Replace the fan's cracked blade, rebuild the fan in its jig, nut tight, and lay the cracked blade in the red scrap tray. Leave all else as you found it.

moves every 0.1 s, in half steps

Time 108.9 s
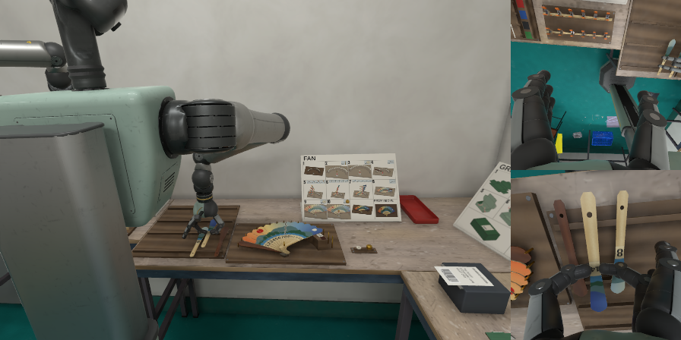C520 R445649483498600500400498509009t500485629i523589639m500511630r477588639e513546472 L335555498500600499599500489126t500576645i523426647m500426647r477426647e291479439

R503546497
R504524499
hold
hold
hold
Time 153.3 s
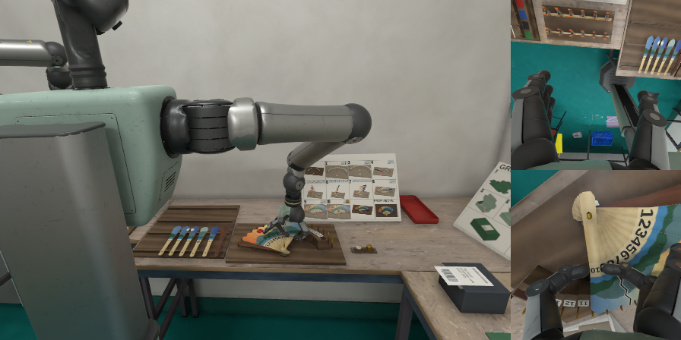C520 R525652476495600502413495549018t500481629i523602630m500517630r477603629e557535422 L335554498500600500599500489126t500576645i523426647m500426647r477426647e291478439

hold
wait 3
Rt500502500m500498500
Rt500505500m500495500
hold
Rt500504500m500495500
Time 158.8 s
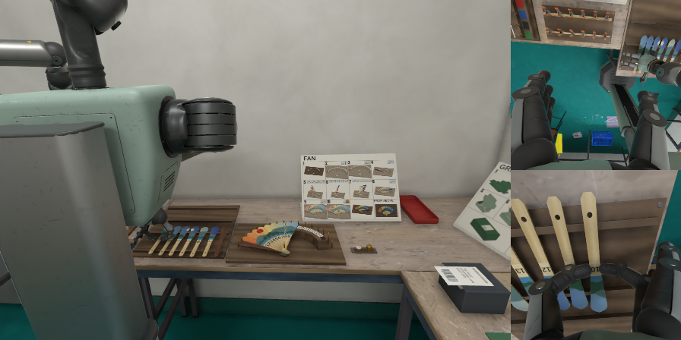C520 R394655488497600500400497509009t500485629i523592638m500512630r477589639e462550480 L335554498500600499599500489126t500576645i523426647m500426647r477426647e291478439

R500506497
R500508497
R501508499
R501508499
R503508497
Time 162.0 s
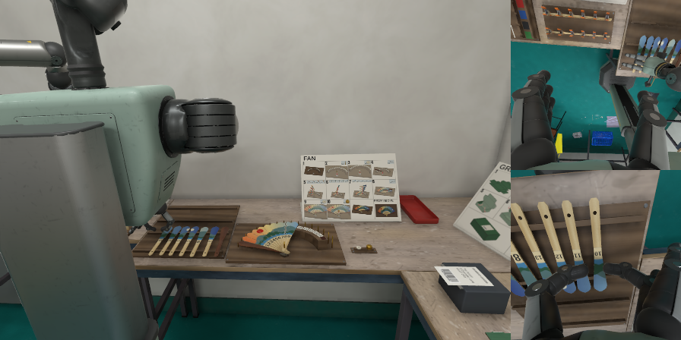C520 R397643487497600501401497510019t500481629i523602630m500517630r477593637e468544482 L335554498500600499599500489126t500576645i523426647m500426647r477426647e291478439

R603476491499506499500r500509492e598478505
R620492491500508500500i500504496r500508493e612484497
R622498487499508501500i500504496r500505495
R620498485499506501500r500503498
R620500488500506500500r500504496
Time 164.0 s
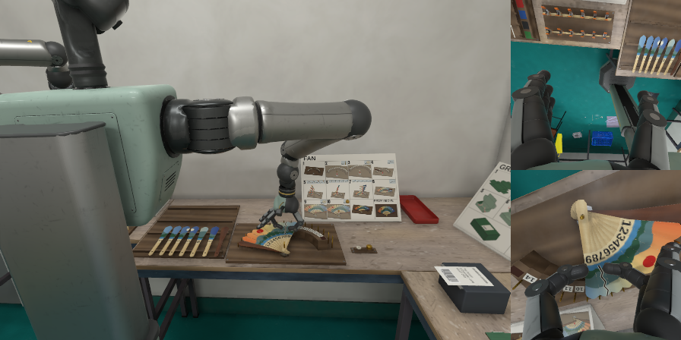C520 R521644478495600501406494533019t500481629i523597634m500517630r477602629e557533423 L335554498500600500599500489126t500576645i523426647m500426647r477426647e291478439

R514540497i500504496
R500522500
hold
hold
Ri500504497
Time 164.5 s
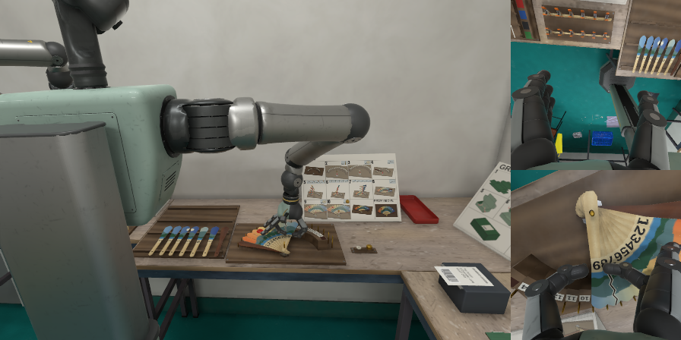C520 R523650478495600501406495533019t500481629i523597634m500517630r477602629e556535423 L335554498500600499599500489126t500576645i523426647m500426647r477426647e291478439

hold
hold
R497498500i500504496
hold
Ri500504497
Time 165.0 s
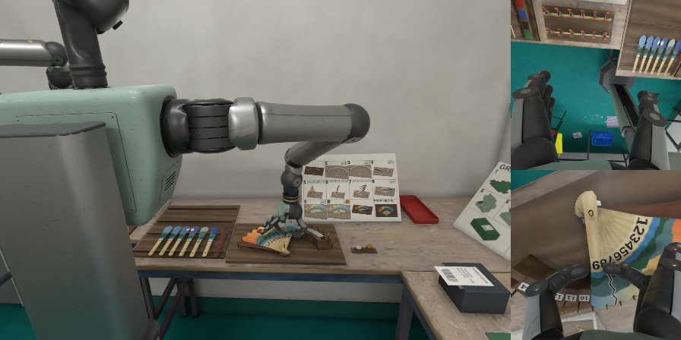C520 R522650478495600502406495533019t500481629i523599632m500517630r477602629e556535423 L335554498500600499599500489126t500576645i523426647m500426647r477426647e291478439

Ri500502498
Ri500503497
hold
R497500497
R499504496
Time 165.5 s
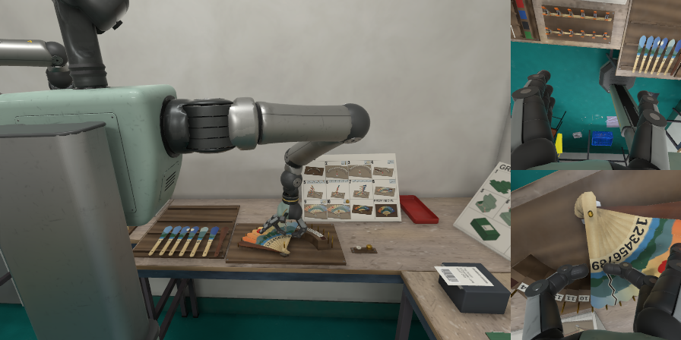C520 R522650478495600502406495533019t500481629i523602629m500517630r477602629e556535424 L335554498500600500599500489126t500576645i523426647m500426647r477426647e291478439

R499506496
R500506497
R499506499
R499506499
R499506499
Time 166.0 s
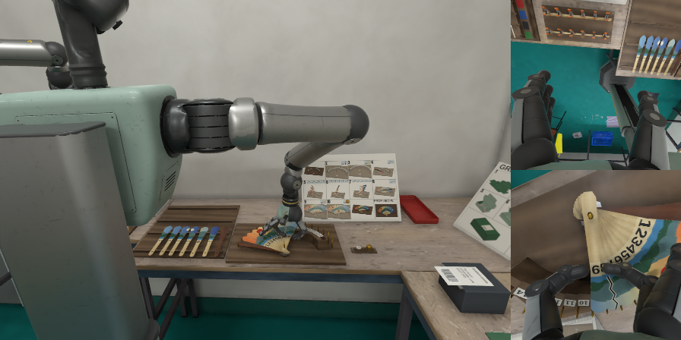C520 R522652478495600502406494533019t500481629i523602629m500517629r477602629e556536424 L335554498500600500599500489126t500576645i523426647m500426647r477426647e291478439

R500498497
Rm500501502
hold
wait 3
Rt500502500m500499500
Rt500505500m500495500
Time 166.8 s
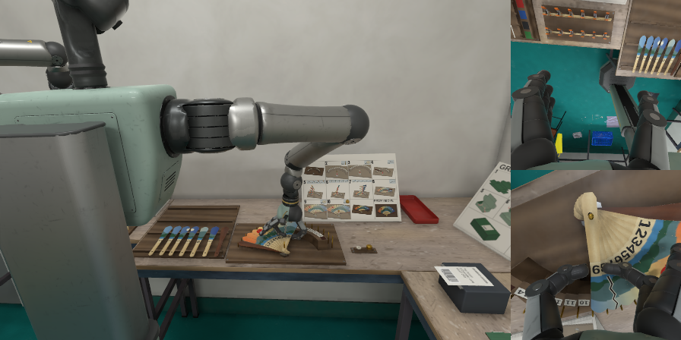C520 R522652477495600502406495533018t500481629i523602629m500517630r477602629e556536424 L335554498500600499599500489126t500576645i523426647m500426647r477426647e291478439

hold
Rt500504500m500495500
Rt500503500m500496500
Rt500503500m500498500
Rt500500499i500499501m500498499r500499501
Ri500495504m500497498r500495504
R499498499t500501499i500494505m500495498r500494505
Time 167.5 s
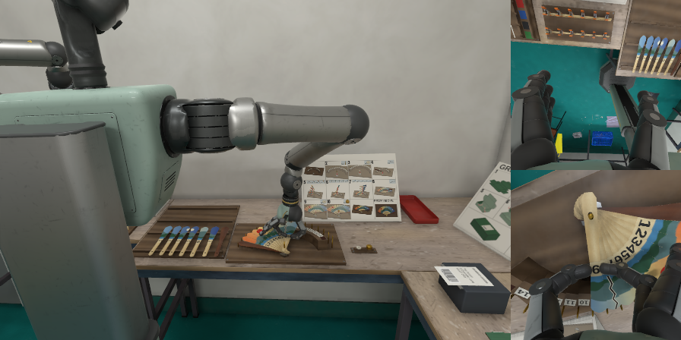C520 R522652477495600502406495533009t500485628i523601630m500512630r477601630e556536424 L335554498500600500599500489126t500576645i523426647m500426647r477426647e291478439

R499486499i500494505r500494505
R499474499i500494505m500496499r500494504
R499468499t500502499i500494505r500494504
R499466496i500495504r500494504
R496462499i500498501
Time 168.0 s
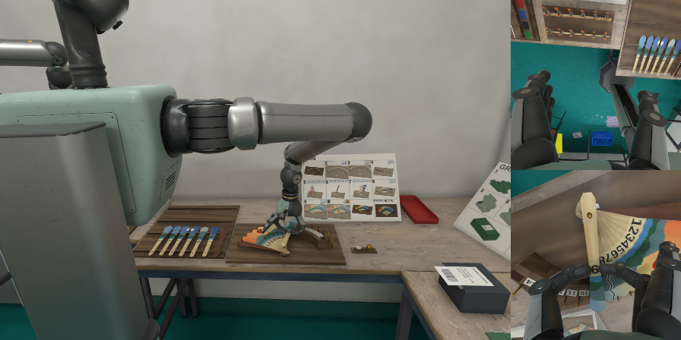C520 R522646477495600502406495533008t500485629i523592638m500511630r477592637e557534421 L335554498500600499599500489126t500576645i523426647m500426647r477426647e291478439

R484460501i500501499r500497502
R445472504499498499500i500501499
R405490506499496499500i500498501
R380498509499494499500e467508583
R374498509500494500500e455508592
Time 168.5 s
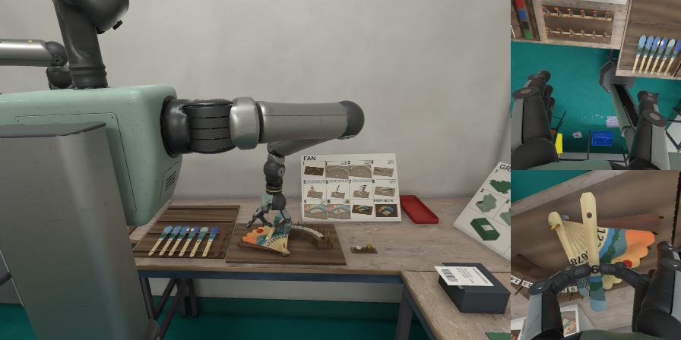C520 R505640479495600501405495531008t500485629i523590639m500511630r477589639e553534431 L336554498500600500599500489126t500576645i523426647m500426647r477426647e291478439

R371498509500494500500e448506596
R377498509501494499500
R378498507501492499500
R375498507500492500500
R375500507500494500500e409516587
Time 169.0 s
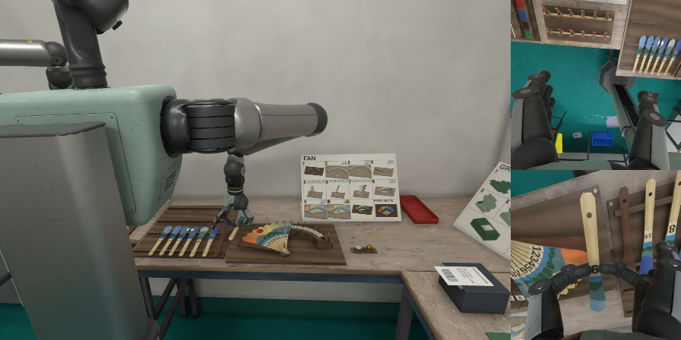C520 R470640482496600501403496525008t500485629i523590639m500511631r477589639e536537457 L335554498500600500599500489126t500576645i523426647m500426647r477426647e291478439

R377500509500494500500e400512581
R377500509500494500500e392514573
R375498507500492500500e386514564
R375498507500492500500e385514554
R377498509501494501500e379500546
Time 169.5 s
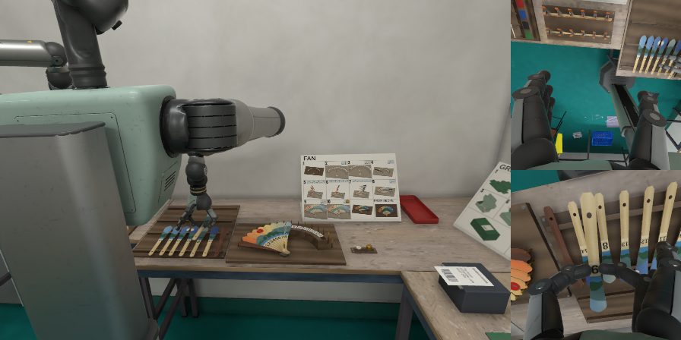C520 R436641484497600500402497519008t500485629i523590639m500511631r477589639e506541476 L335554498500600499599500489126t500576645i523426647m500426647r477426647e291478439

R380498509501494501500e372486539
R378498510500494500500e375490527
R377498509500494500500e377504515
R377498509503494500500e376508505
R381504508503492500500e377510495
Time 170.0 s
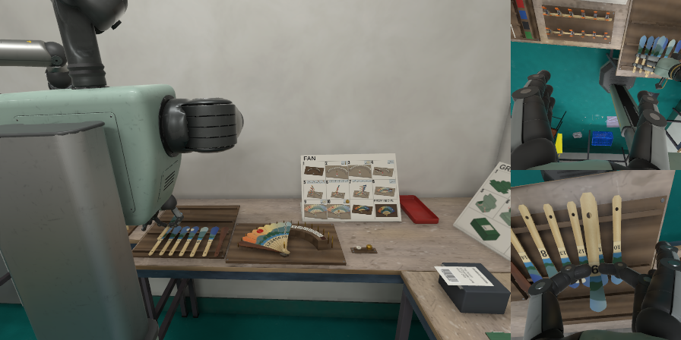C520 R402641487497600500401497513008t500485629i523590639m500511631r477589639e472540483 L335554498500600499599500489126t500576645i523426647m500426647r477426647e291478439

R391514506e384516485
R421536505501496501500e412534479
R458558502e446546480
R486562500501498501500
R500550500
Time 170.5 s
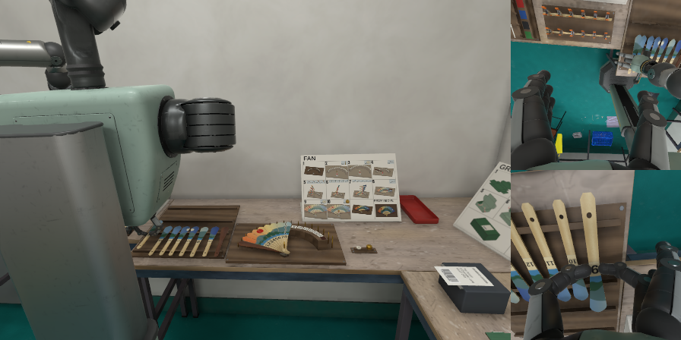C520 R384652489498600500400498510008t500485629i523590639m500511631r477589639e452548478 L335555498500600499599500489126t500576645i523426647m500426647r477426647e291478439

R503528500
R503508497
hold
hold
hold
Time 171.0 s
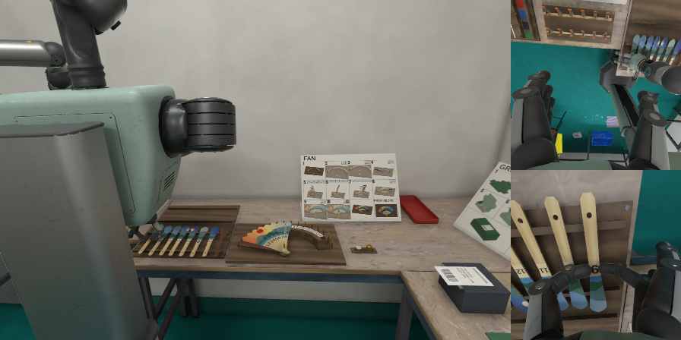C520 R384656489497600500400497509008t500485629i523590639m500511631r477589639e451550478 L335554498500600500599500489126t500576645i523426647m500426647r477426647e291478439

hold
R504498499
hold
R503498497t500502500i500499501m500496498
hold
hold
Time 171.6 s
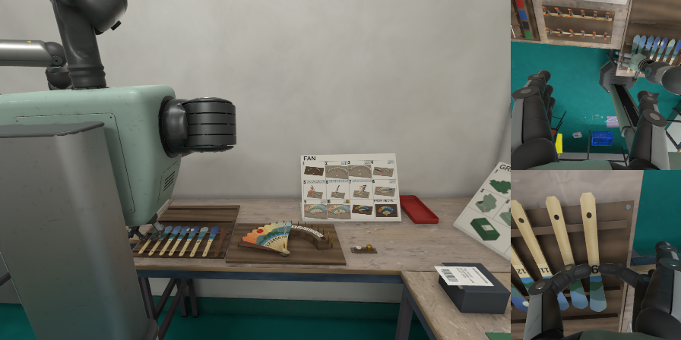C520 R384655489497600500400497509008t500485629i523589639m500511631r477589639e452550478 L335554498500600499599500489126t500576645i523426647m500426647r477426647e291478439

hold
R501502499
R500506497
R500508497
R500508497
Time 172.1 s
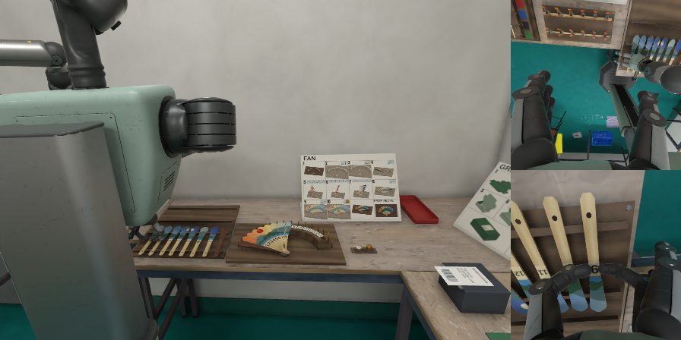C520 R384657488497600500400497509008t500485629i523589640m500510630r477589639e451551477 L335554498500600499599500489126t500576645i523426647m500426647r477426647e291478439

R501508499
R501498499
hold
R501498499
hold
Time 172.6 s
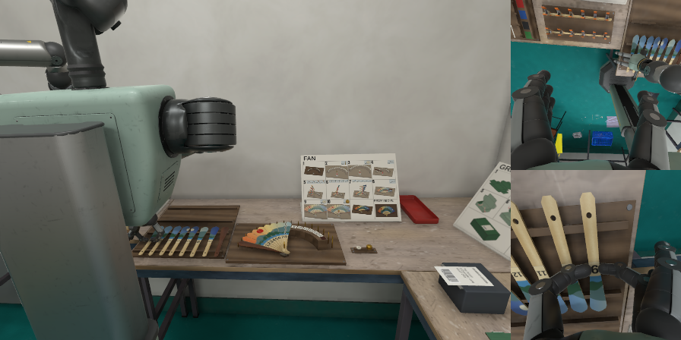C520 R384657489497600500400497509008t500485629i523589640m500511631r477589639e451551477 L335554498500600499599500489126t500576645i523426647m500426647r477426647e291478439

hold
hold
Rt500502499m500497498
Rt500501499m500499499
Rt500499500m500501500
hold
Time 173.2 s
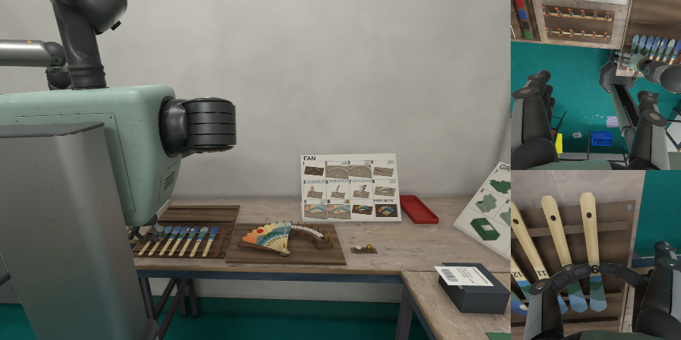C520 R384657489497600500400497509008t500485629i523589640m500511630r477589639e451551477 L335554498500600499599500489126t500576645i523426647m500426647r477426647e291478439

Rt500498500m500501500
Rt500498500m500502500
Rt500497500m500503500
Rt500496500i500505497m500506500r500505497
Rt500498500i500509493r500509494
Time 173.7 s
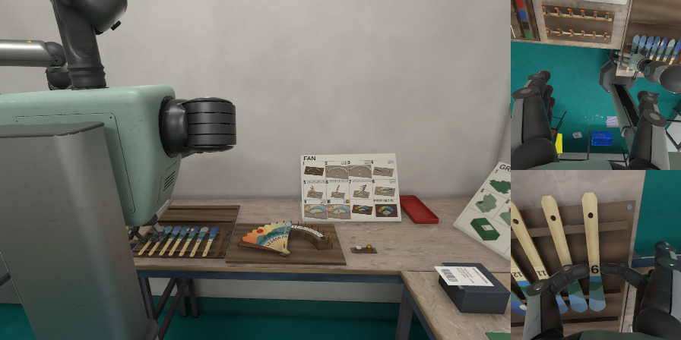C520 R384657489497600500400497509015t500482629i523590639m500514631r477590638e451551477 L335554498500600499599500489126t500576645i523426647m500426647r477426647e291478439

Ri500509493r500509493
Ri500507494r500508494
Ri500508493r500506496
hold
Rr500501499
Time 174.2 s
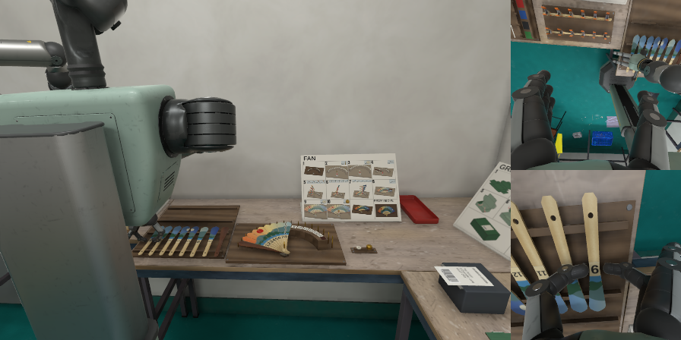C520 R384657489497600500400497509019t500481629i523599633m500518631r477602630e451551477 L335554498500600499599500489126t500576645i523426647m500426647r477426647e291478439

Ri500503498r500501499
hold
R503482497i500503497
R503462497
R506438497
